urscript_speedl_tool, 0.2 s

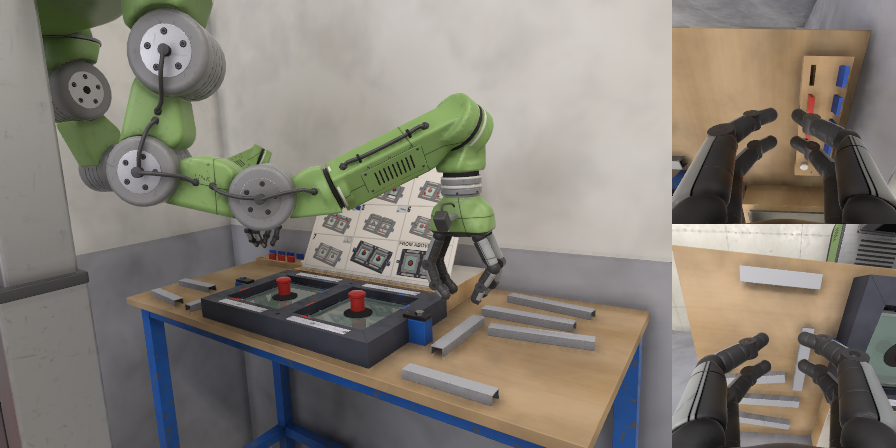R 186 230 704, 0 100 0, -84 0 55, 32, tips 18 -24 147, 18 24 146, -18 24 147, -18 -24 147. L -239 268 1411, 0 100 -2, 65 2 76, 15, tips 18 16 147, 18 -15 146, -18 -16 147, -18 16 147. Base. Camera 351, -1 16 99, 100 7 0

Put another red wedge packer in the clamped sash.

speedl(in_tool([0.000, 0.000, 0.000, 0.00, 0.00, 0.00]), a=5) # right
rq_move(192) # right
set_thumb([0.000, 0.000, 0.000]) # right
set_index([0.000, 0.000, 0.000]) # right
set_middle([0.000, 0.000, 0.000]) # right
set_ring([0.000, 0.000, 0.000]) # right
speedl(in_tool([0.106, 0.127, 0.042, 0.00, 0.00, 0.00]), a=5) # left
rq_move(224) # left
set_thumb([0.000, 0.000, 0.000]) # left
set_index([0.000, 0.000, 0.000]) # left
set_middle([0.000, 0.000, 0.000]) # left
set_ring([0.000, 0.000, 0.000]) # left
set_base([0.000, 0.000, 0.00])
